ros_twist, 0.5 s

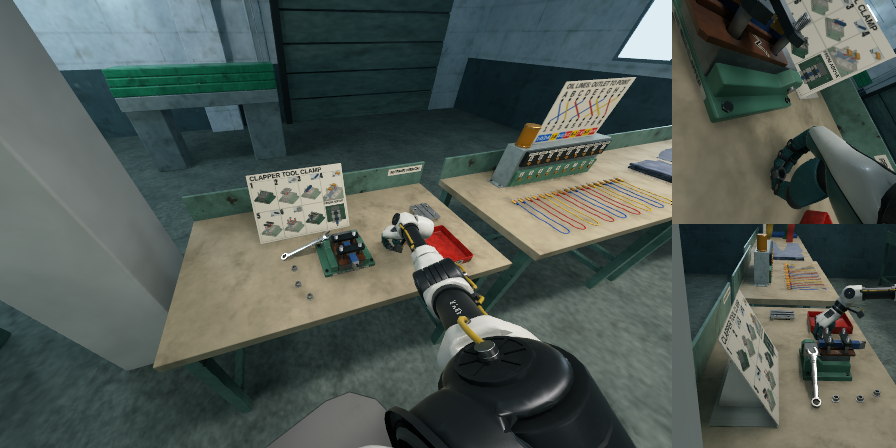R 507 -610 868, 6 -23 -97, 97 24 0, 13, tips 15 31 124, 24 59 126, 6 58 125, -10 43 56, -22 41 51. Base. Camera 62 -50 1568, 65 -41 -65, -53 -85 0

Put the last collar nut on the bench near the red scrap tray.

twist: {linear: {x: 0.000, y: 0.000, z: 0.000}, angular: {x: 0.00, y: 0.00, z: 0.00}}
gripper: {position: 0.044}
thumb: {thumb_x: -0.003, thumb_y: -0.053, thumb_z: 0.003}
index: {index_x: 0.003, index_y: 0.053, index_z: 0.001}
middle: {middle_x: -0.001, middle_y: 0.037, middle_z: 0.002}
ring: {ring_x: 0.000, ring_y: -0.009, ring_z: 0.008}
little: {little_x: 0.001, little_y: -0.004, little_z: 0.010}
cmd_vel: {linear: {x: 0.000, y: 0.000}, angular: {z: 0.000}}
